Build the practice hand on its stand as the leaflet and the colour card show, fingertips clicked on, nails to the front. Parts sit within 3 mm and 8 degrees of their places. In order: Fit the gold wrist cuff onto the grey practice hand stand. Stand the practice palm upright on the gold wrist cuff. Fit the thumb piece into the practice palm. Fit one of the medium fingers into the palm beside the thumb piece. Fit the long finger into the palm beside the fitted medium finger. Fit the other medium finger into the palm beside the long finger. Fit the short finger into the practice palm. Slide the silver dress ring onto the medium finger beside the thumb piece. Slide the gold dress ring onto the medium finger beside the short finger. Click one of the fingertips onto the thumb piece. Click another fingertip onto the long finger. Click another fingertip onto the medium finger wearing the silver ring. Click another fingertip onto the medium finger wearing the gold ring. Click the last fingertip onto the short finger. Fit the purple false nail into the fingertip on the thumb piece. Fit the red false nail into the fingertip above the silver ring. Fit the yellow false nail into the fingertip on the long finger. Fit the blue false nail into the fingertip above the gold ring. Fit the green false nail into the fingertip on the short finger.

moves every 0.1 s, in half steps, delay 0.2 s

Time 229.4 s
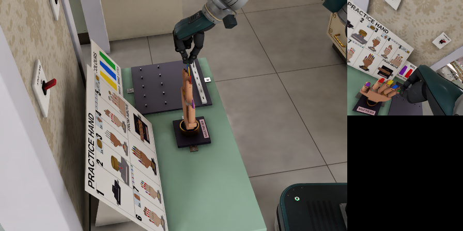C544 R501662473491600499400491499000t515538625i517549625m507545563r490543556l478542551e564615550

hold
R500502500
R499502499
R500506497
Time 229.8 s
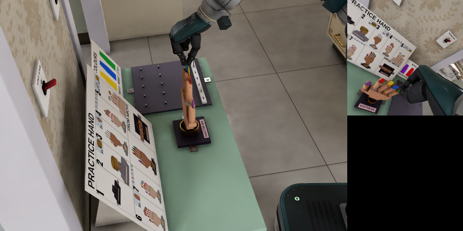C544 R501663472495600500400495498000t515538624i517549625m507545563r490543556l478542551e562616548

R502510496
R503512497
R503508497
R504504499
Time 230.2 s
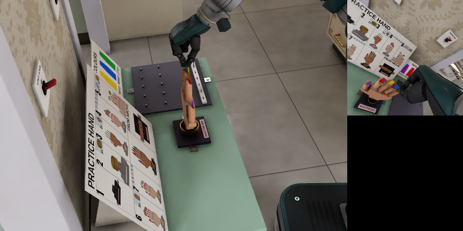C544 R500665472495600500400495498000t515538624i517549625m507545563r490543556l478542551e562616548

hold
hold
hold
hold
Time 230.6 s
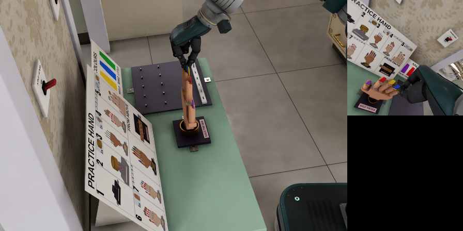C544 R501666472495600500400495498000t515538624i517549625m507545563r490543556l478542551e562617549

Rt502511496i500496498
Rt501504499i500499500
Rt500499500i500501500
Rt500499500i500501500
Rt500498500i500502501
